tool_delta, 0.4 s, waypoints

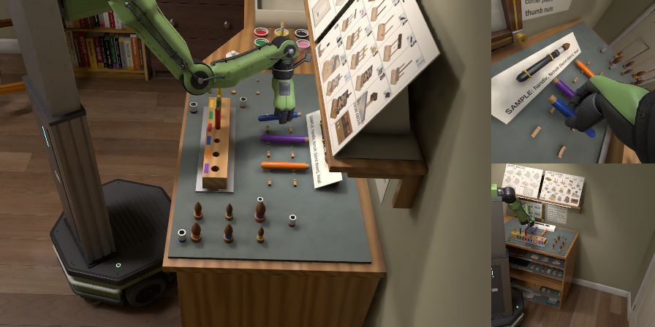R 161 1075 1319, -6 96 26, 11 27 -96, 13, tips 15 31 124, 23 60 125, 6 59 126, -10 42 56. Base. Camera 1972, 3 70 71, 100 -4 0

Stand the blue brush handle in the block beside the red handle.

R469491485505536461487t502518495i499492497m500491496r500500500 B500500500
